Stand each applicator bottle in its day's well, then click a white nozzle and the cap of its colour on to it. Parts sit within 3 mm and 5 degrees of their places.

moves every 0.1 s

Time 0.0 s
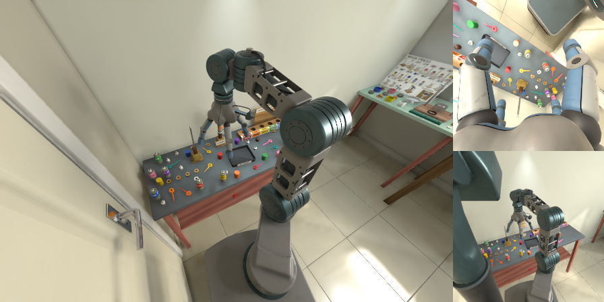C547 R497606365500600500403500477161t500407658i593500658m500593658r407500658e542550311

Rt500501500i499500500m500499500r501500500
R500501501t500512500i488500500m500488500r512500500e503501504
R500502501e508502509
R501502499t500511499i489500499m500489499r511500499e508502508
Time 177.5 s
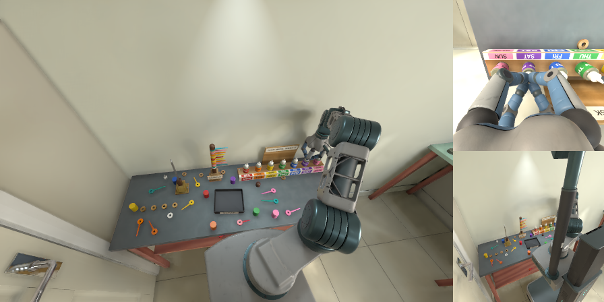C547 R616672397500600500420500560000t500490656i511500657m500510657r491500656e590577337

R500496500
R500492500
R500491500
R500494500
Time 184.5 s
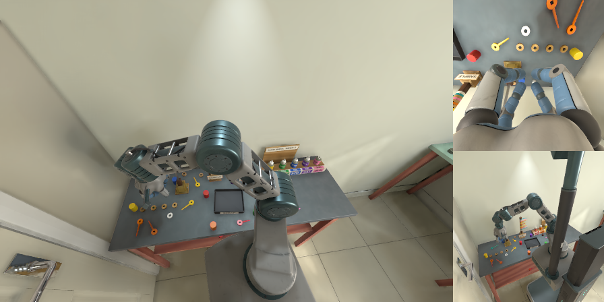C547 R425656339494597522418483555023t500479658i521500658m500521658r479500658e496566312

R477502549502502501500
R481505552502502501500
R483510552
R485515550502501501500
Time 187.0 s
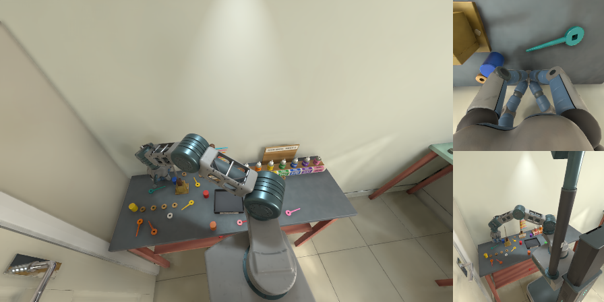C547 R411690376494597525421480558010t500485658i515500658m500514658r485500658e472594332

R500500500t500505500i494500500m500494500r506500500
Rt500506500i494500500m500499499r506500500
Rt500506499i494500499r501500499
Rt500503498i495500497m500493497r506500497
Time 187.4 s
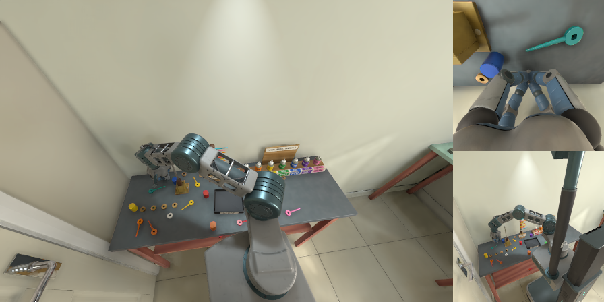C547 R411690377494597525421480558005t500490659i511500659m500513659r488500659e472594332

Rt500506496i490500494m500485494r512500493
Rt500509494i485500491m500480490r518500490
R500500500t500514491i479500486m500475485r523500485
R500497500t500525482i463500470m500460468r538500469
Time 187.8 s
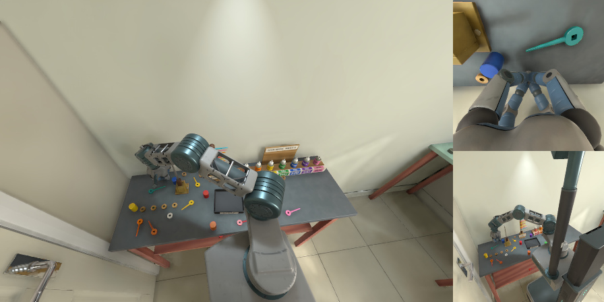C547 R411690376494597525421480558002t500490657i510500658m500511659r490500658e472594332

R500491500t500532475i455500457m500452455r546500457
R500482500t500528480i460500465m500458464r540500467
R500474500t500527480r539500468
R501463499
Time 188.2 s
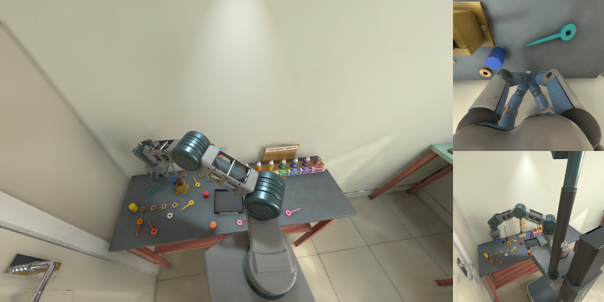C547 R411683376494597525421480558001t500490657i510500658m500510658r491500657e473590332

R501459498
R501472499t500529478i458500462m500456462r541500465
Rt500532474i454500455m500453455r544500458
R500500500499501499500i454500456r544500459
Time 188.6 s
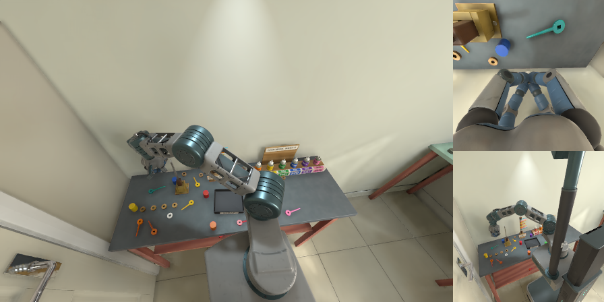C547 R411672376494597525421480558001t500490657i510500658m500510658r491500657e475584330

Rt500528480i459500465m500458465r539500468
R500500500500500500500t500527480
R500500501
R501496500
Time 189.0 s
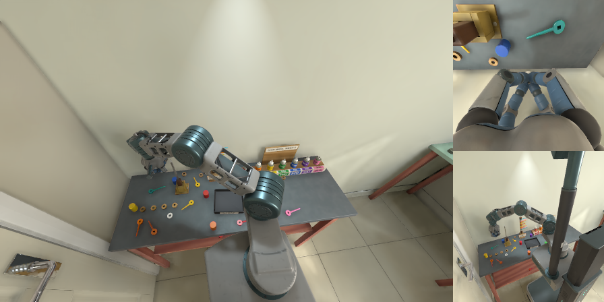C547 R411672376494597524421481558001t500490657i510500658m500510658r491500657e475584330

R502476498e506493497
R504456495499500500500
R507446491t500527480i458500462m500456461r541500465
R509446489499500499500t500530476i455500455m500452454r545500458
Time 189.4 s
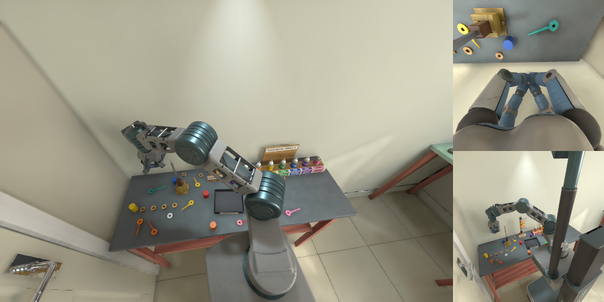C547 R413657374494597523421481558000t500492656i510500657m500510658r491500657e479578328

R512448484498500499500t500533473i452500448m500450447r548500451
R516451480498501499500t500534471i450500445m500448444r549500448
R522457473i451500447
R526465466499500499500t500533472
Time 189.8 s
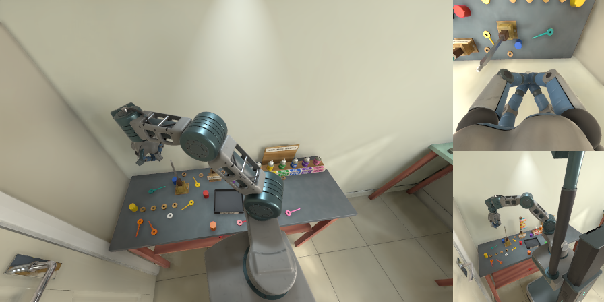C547 R420636365494597522421482559000t500492656i509500657m500510658r491500657e487567322

R532477462498500499500
R535488460498501499500
R539497461498501498500
R542502463498500498500
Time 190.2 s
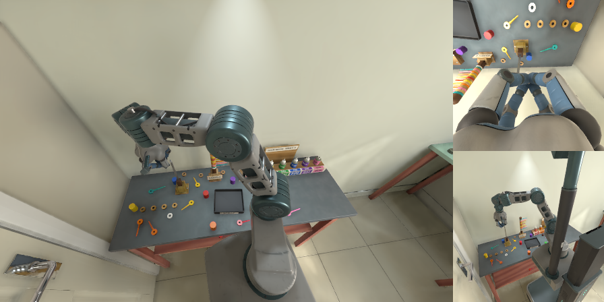C547 R434629349495598520421484560000t500492655i509500657m500510658r491500657e504558315

R548504471497500499500
R552504479
R555504488497501499500t500533473i451500446m500448443
R556504494
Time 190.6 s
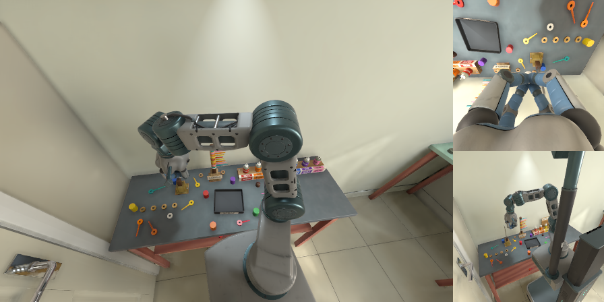C547 R456631340496598517422486561000t500492656i509500657m500510658r491500657e526553311

R557504501497500499500
R557503505497500499500
R556503508
R555503511498500499500
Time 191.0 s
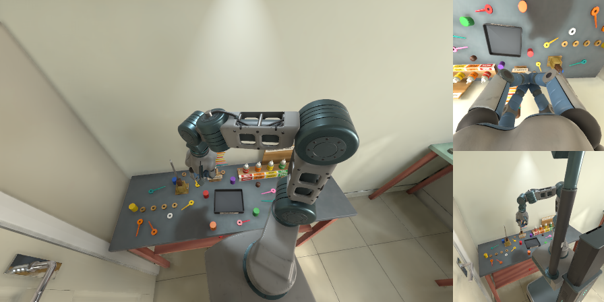C547 R480632341496599515422488561000t500492656i509500657m500510658r491500657e547550306

R554502514497500499500t500531475i453500450m500449446r548500452
R554502517m500449445
R553502518498501499500t500532474i451500446m500448442r549500448
R553501519498501498500
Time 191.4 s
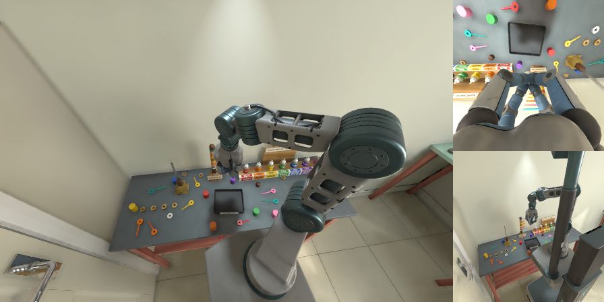C547 R503633348497599512422490562000t500492656i509500657m500510658r491500657e561550299

R552501520498500499500
R552502521498500499500
R552502522
R551501523499500499500
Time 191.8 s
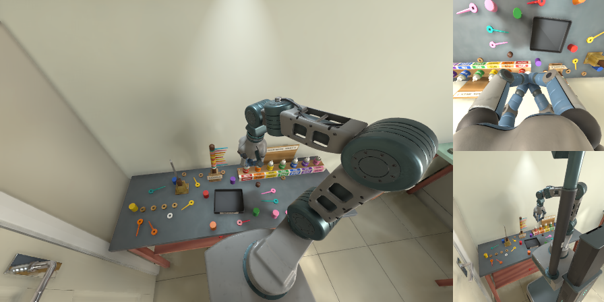C547 R525634357498600509422493562000t500492656i509500657m500510658r491500657e565550293

R551501523498500499500
R551501523e504502507
R551501522499500499500e506503510
R552501521499500499500e506503513
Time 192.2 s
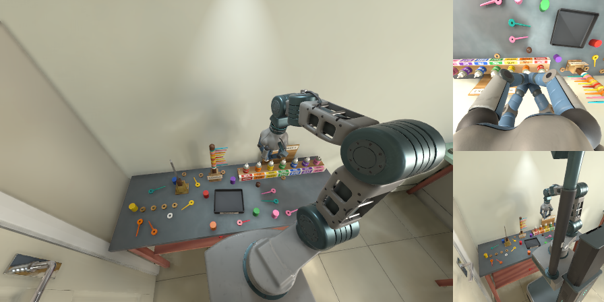C547 R547634367498600506421495562000t500492656i509500657m500510658r491500657e566550296

R551501523499500499500e506504516
R550501523499499499500e508505519
R551500522m500448441
R552500521499500499500
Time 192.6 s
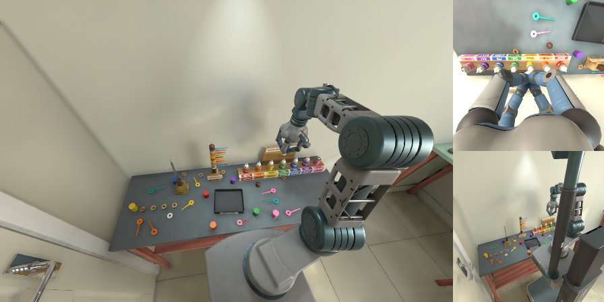C547 R569634376498600504421496561000t500492656i509500657m500510658r491500657e570553304

R552500521
R551499522499500499500
R551498521
R551498521499500499500
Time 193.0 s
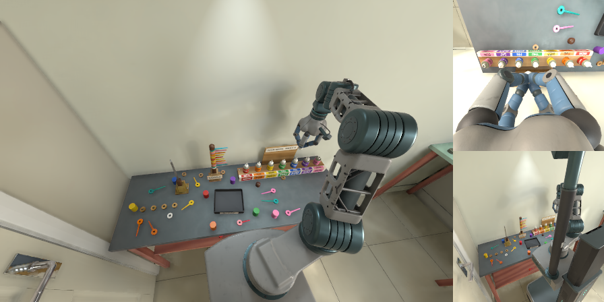C547 R592634385499600502421498561000t500492656i509500657m500510658r491500657e577557315

R552498520
R552498519499500498500
R552499518t500531475i451501446m500448440r549501448
R550503517
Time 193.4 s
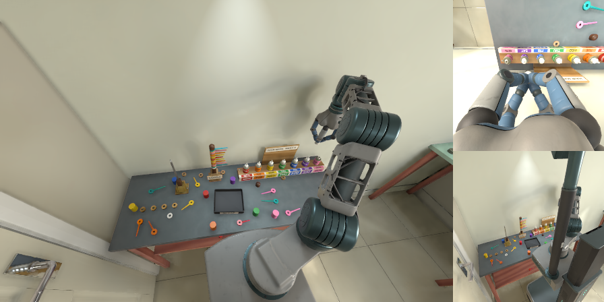C547 R615633393500600500421500561000t500492656i509500657m500510658r491500657e586565327

R545515514e524529523
R537527512
R526537509
R515541507
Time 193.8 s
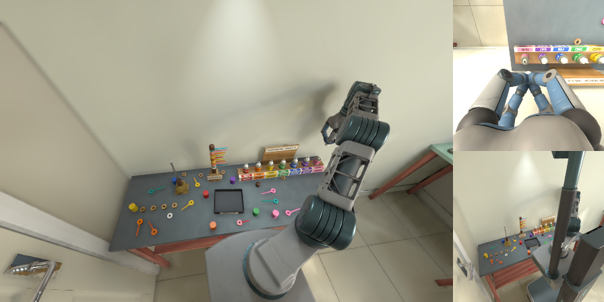C547 R631644398500600500421500561000t500492656i509500657m500510658r491500657e595578336

R507538504500499499500
R503531501
R500521500
R499512500501500500500t500528480i454501452m500450446r546501455
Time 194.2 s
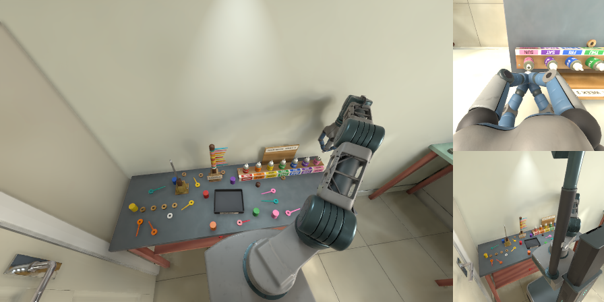C547 R634657399500600499420501560000t500492656i509500657m500510658r491500657e597582338

R499506500t500524484i458501460m500453454r542501463
Rt500521487i460501465m500456460r539501468
Rt500522486i460501465m500456459r539501468
Ri460501465r539501468
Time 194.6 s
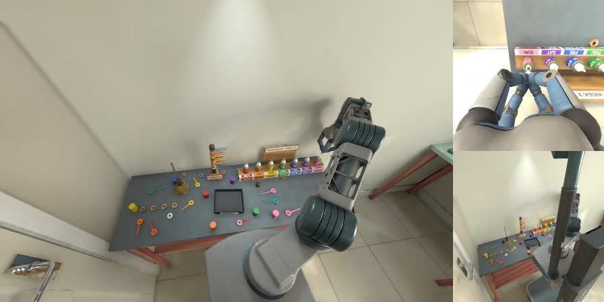C547 R633659399500600500420500560000t500491656i509500657m500510658r491500657e597582338

Ri460501465r539501467
Ri460501464r539501467
Ri460501464r539501467
Ri460501465r539501467
R500501500i460501465r539501467
R500509501502500501500i460501465r539501468
R500517502503500502500i460501465r539501468
R500521501503500502500t500524484i458501462m500454456r541501464
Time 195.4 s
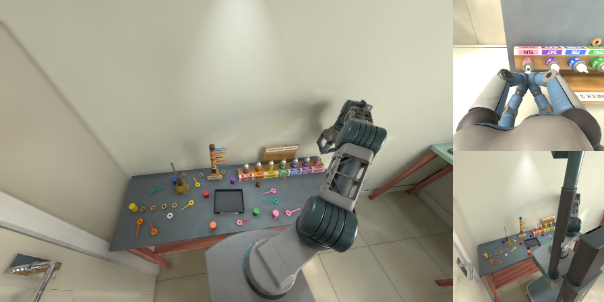C547 R633662399499600502420498560000t500491656i509500657m500510658r491500657e598583337

R500519501i459501462r541501465
R499514500t500522486i460501465m500456459r539501468
R500510500i460501465r539501468
R500508500i460501465r539501468
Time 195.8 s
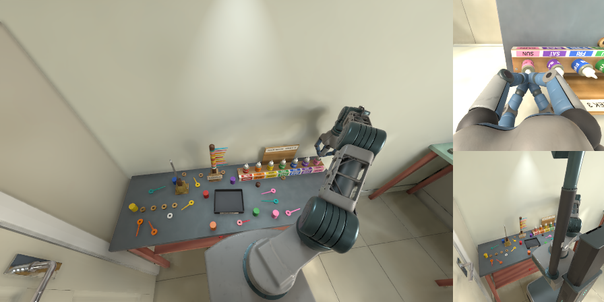C547 R633669399498600504420496560000t500491656i509500657m500510658r491500657e599585337

R500508500i460501465r539501468
R500507500t500524484i458501461m500454455r541501464
Rt500527481i455501455m500451449r545501458
Rt500530477i452501449m500449442r548501452
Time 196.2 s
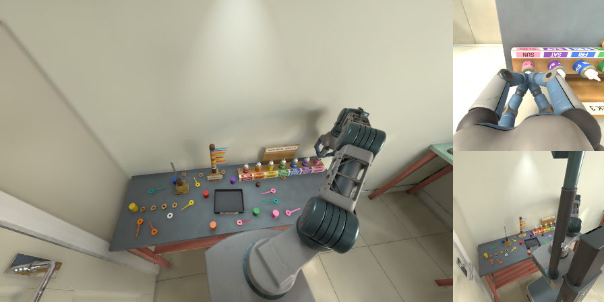C547 R634670400498600504420496560000t500491656i509500657m500509658r491500657e600585338

Rt500532475i451501445m500448438r549501448
Ri451501445r549501448
R500509501i451501445r549501448
R500513501
R500516501
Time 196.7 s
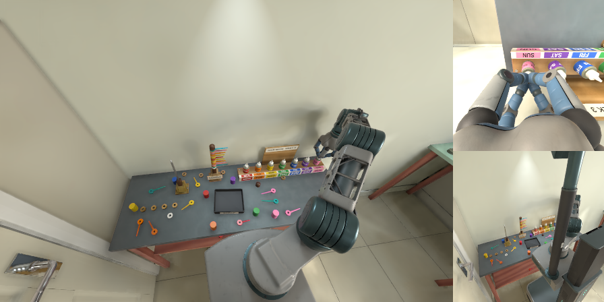C547 R634672400498600504420496560000t500492656i509500657m500509657r491500657e600586338

R499516501t500535470i451500447m500449445r550500446
R499517501
R499516501
R499510501
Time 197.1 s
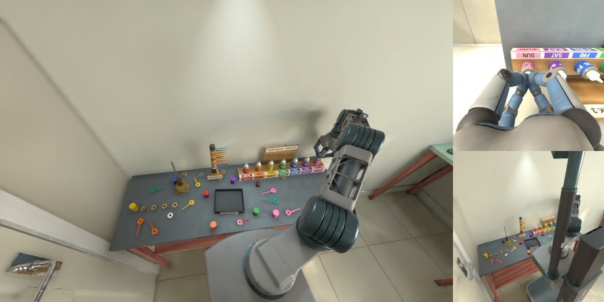C547 R634672400498600504420496560000t500492656i509500657m500509658r491500657e600586339

R499503501
R499497501e500500498
R500493501e500500498
R500491500t500532473i453500451m500450448r548500450e500498498
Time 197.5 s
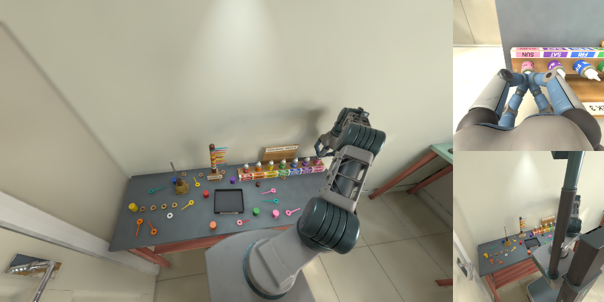C547 R633669400498600503420496560000t500492656i509500657m500510658r491500657e600585337

R500494500t500528478i457500460m500455458r544500459
Rt500525482i461500467m500458465r540500466
R500499500
Rm500458464
hold
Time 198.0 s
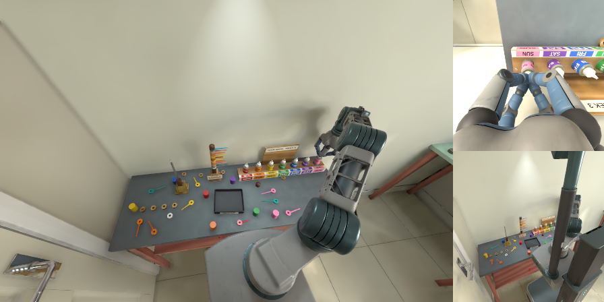C547 R633669399498600504420496560000t500492656i509500657m500510658r491500657e600585337

hold
R500505500
R500509500t500519487i469500477m500466475r532500476
R500508500t500507496i488500493m500487493r512500493
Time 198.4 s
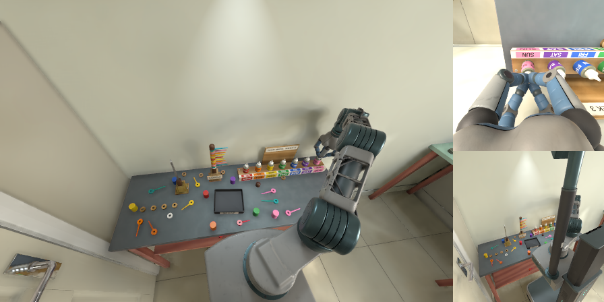C547 R633671399498600504420496560000t500492656i509500657m500510658r490500657e600586337

R500505500t500499500i501500500m500501500r499500500
Rt500497500i503500500m500503500r497500500
Rt500496500i504500500m500505500r495500500
Rt500489500i510500499m500511499r489500499
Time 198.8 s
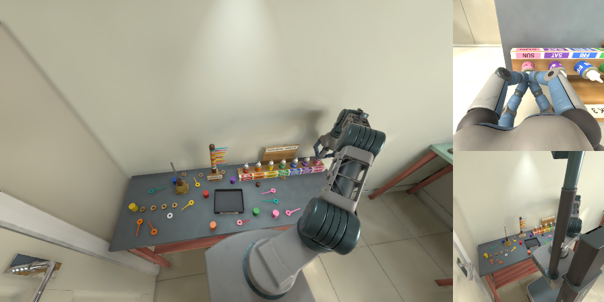C547 R633672399498600504420496560008t500487656i513500657m500515658r486500658e600586337

Rt500488501i511500500m500509499
Rt500493501i507500500m500505499r494500500
Rt500499501i502500501
Rr500500501
Ri499500500r501500500
R500499500t500494500i506500500m500506500r494500500
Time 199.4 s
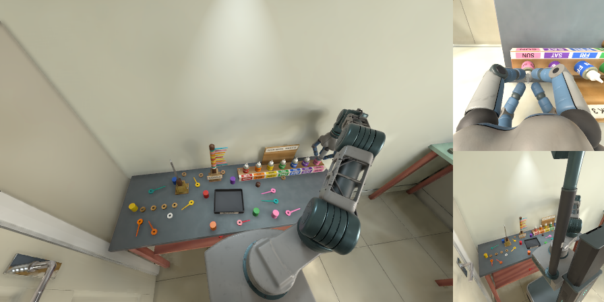C547 R633672399498600504420496560023t500479657i521500658m500521657r479500658e600586337

R500496500t500491500i508500500m500508500r492500500
R500492500
R499488499
R496485497t500499500
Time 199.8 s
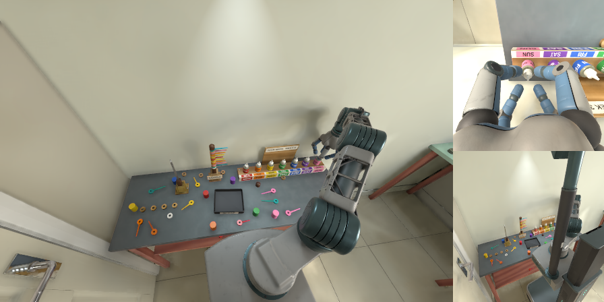C547 R633669399498600504420496560039t500470657i529500658m500529657r471500658e599585337

R490485490
R483488482
R476493474
R470498469
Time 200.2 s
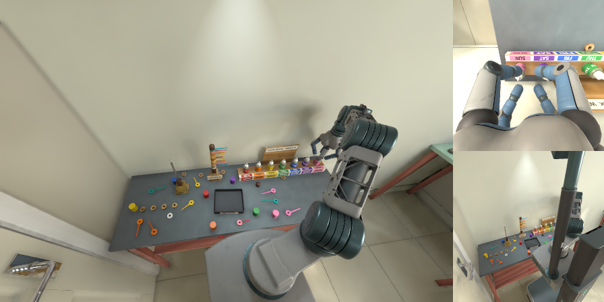C547 R626664392498600504420496560040t500470657i529500658m500529657r471500658e596575330

R466501464
R464502462
R463504461
R462505462498500500500
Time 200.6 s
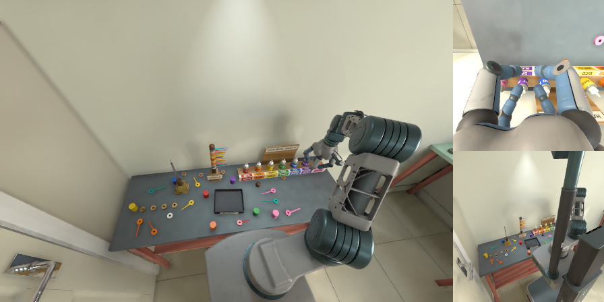C547 R611665377499600504420496560040t500470657i529500658m500529657r471500658e588564316

R462505462e484485471
R462505462498500500500
R462505461
R461505463498500500500
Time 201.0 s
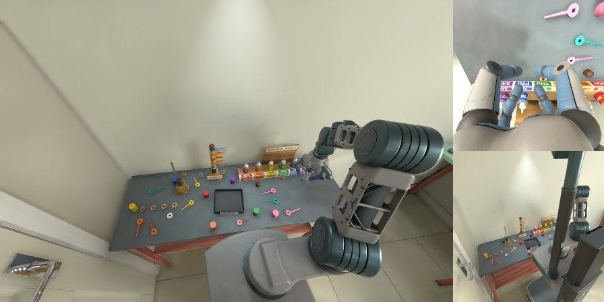C547 R595667360499600503420498560040t500470657i529500658m500529657r471500658e581557304

R461505464
R462504463498500500500
R462504463
R462504464
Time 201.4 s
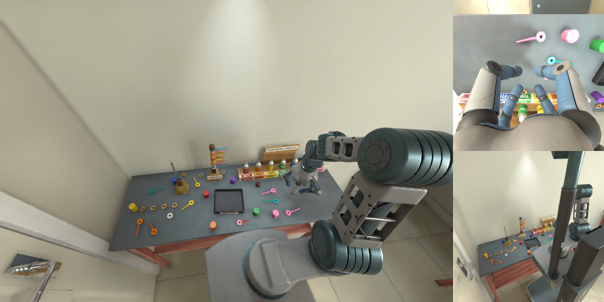C547 R579669344500600501420500560040t500470657i529500658m500529657r471500658e575553293

R462504463e493497473
R463505464e493500473
R466509467e491503480
R471514474e490504490
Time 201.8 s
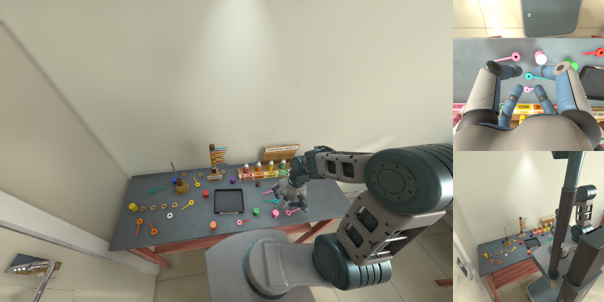C547 R563672329501600501420500560040t500470657i529500658m500529657r471500658e571552282

R480519482e490506502
R489520490e491508509
R496517496e494507510
R499511499
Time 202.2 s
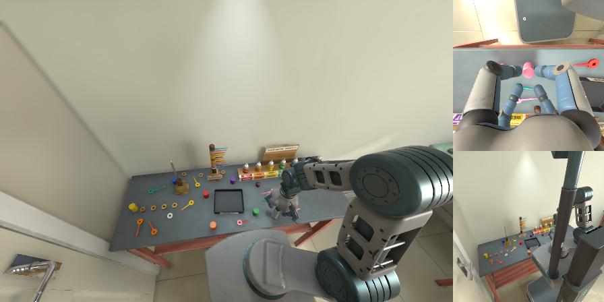C547 R557680324500600500420500560040t500470657i529500658m500529657r471500658e567555284

R500505500
hold
hold
R501509500
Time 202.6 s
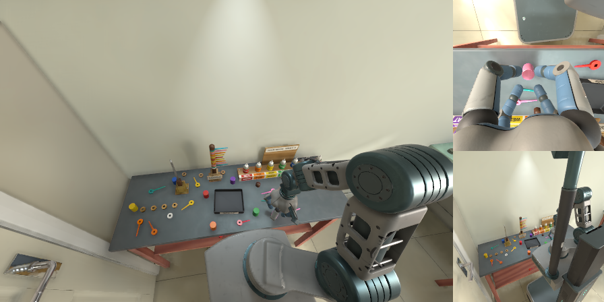C547 R557681324500600500420500560040t500470657i529500658m500529657r471500658e567555285

R501519499
R501522499
R500518500t500505500i494500500m500495500r506500500
R500512500
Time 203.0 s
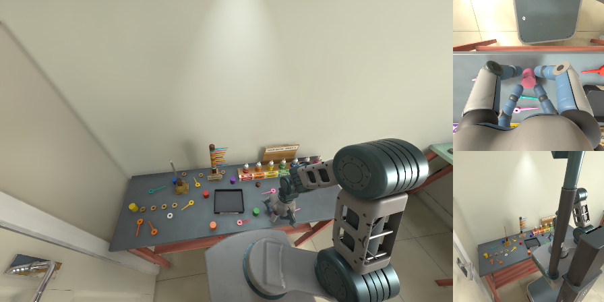C547 R558689323500600500420500560038t500471657i528500658m500528657r472500658e565559293

R500507500t500505500i494500500r506500500
Rt500505500i494500500m500495500r506500500
Rt500505500i494500500m500495500r506500500
Rt500505500i499500499m500498500r501500499
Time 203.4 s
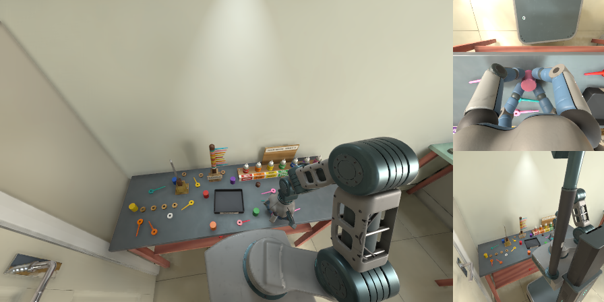C547 R558691323500600500420500560026t500478658i522500659m500523658r477500659e565560295

Rt500507497i487500494m500489495r512500494
Rt500521487i465500477m500467479r535500478
Rt500533476i450500458m500451460r550500459
Rt500535473i447500450m500448451r553500451
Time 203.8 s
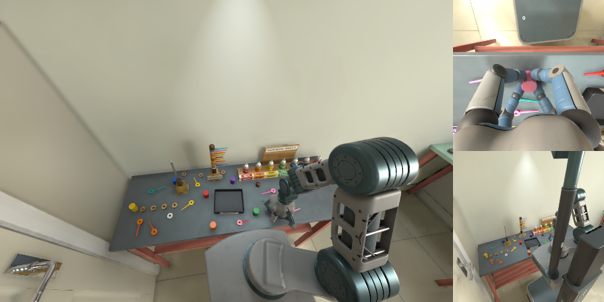C547 R558691323500600500420500560022t500482655i519500657m500522657r480500657e565560295

R499496500t500533475i448500451r552500451
R501492501i449500452m500447451
R506491506m500448452
R513492513t500532477
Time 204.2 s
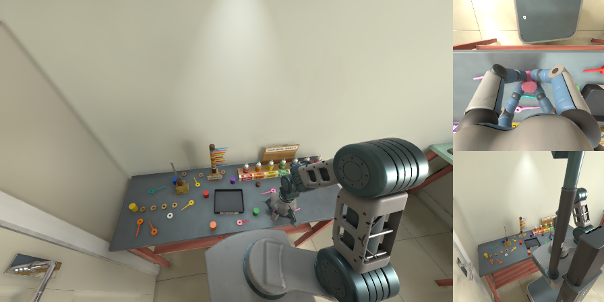C547 R559688325500600500420500560021t500482655i519500657m500522657r479500657e566559293

R520491521
R527489527i449501452m500447451r552501451
R532487532
R535487535e516505509
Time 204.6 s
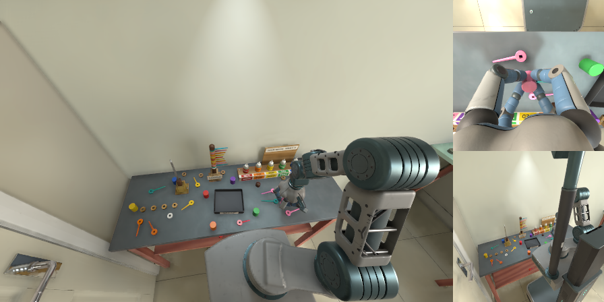C547 R571683337499600500420499560021t500482655i519500657m500522657r479500657e572558295

R537486536500500499500e515506511
R537486536e515507513
R537486537e515508516
R537487537i449501452r552501451e515509517
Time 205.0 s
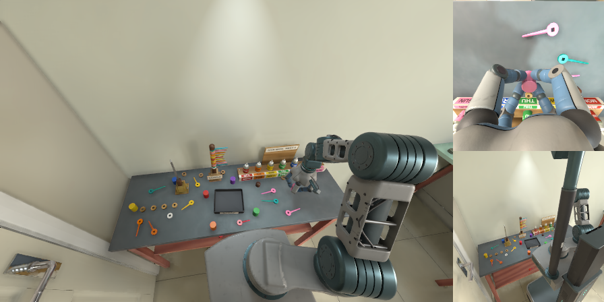C547 R587677353500600500420500560021t500482655i519500657m500522657r479500657e578561301

R537486537i449501452r552501450
R537486537i449501452r552501450
R537486537i449502452r552502450
R537486537i449502452m500447450r552502450
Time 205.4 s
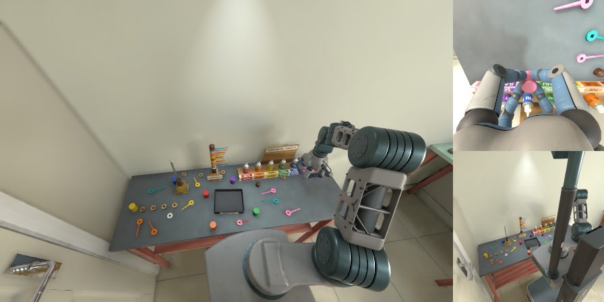C547 R603671369500600500420500560021t500482655i519500657m500522657r479500657e585566310

R537486537i449502452r552502450
R537486537i449502452r552502450
R537486536i449502452r552502450
R536486536t500531478i449502452r552502450e515522528
